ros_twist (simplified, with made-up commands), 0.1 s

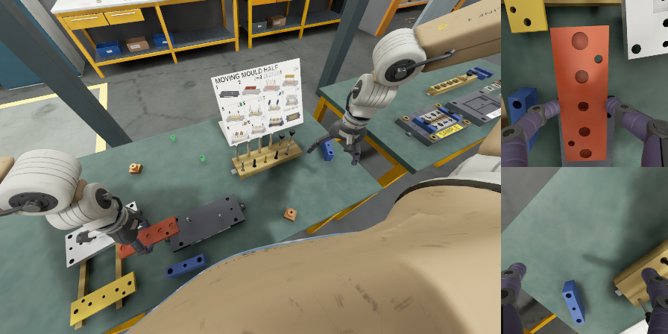R 288 -426 171, 0 -1 -100, 69 72 0, 126, tips 0 -74 146, 0 74 147. L 307 197 102, 0 1 -100, 100 4 0, 46, tips 0 30 146, 0 -32 146. Base. Head -24 56. Camera 82 -31 626, 51 -23 -83, -41 -91 0

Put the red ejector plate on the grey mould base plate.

right_twist: {linear: {x: 0.000, y: -0.004, z: -0.002}, angular: {x: 0.00, y: 0.00, z: 0.00}}
right_gripper: {position: 0.126}
right_thumb: {thumb_x: 0.000, thumb_y: 0.000, thumb_z: 0.000}
right_index: {index_x: 0.000, index_y: 0.000, index_z: 0.000}
left_twist: {linear: {x: 0.006, y: -0.088, z: 0.008}, angular: {x: -0.07, y: -0.04, z: -0.06}}
left_gripper: {position: 0.031}
left_thumb: {thumb_x: 0.000, thumb_y: 0.000, thumb_z: 0.000}
left_index: {index_x: 0.000, index_y: 0.000, index_z: 0.000}
cmd_vel: {linear: {x: 0.000, y: 0.000}, angular: {z: 0.00}}
head: {pan: 0.00, tilt: 0.00}
